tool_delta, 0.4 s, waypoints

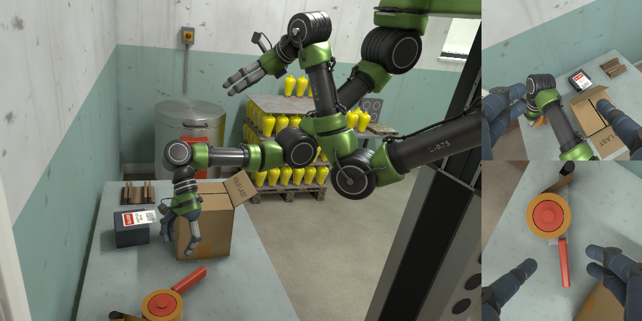R -105 587 719, -13 98 -17, -78 0 63, 56, tips 0 -37 146, 12 36 146, -12 36 146. L 8 188 869, -74 67 5, 25 21 94, 80, tips 0 49 145, 12 -48 146, -12 -49 146. Base. Camera 785, 5 41 91, 99 -11 0

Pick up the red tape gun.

R478500602500500500499t500500500i500500500m500500500 L425521570500500500499t500500500i500500500m500499500 B500500500
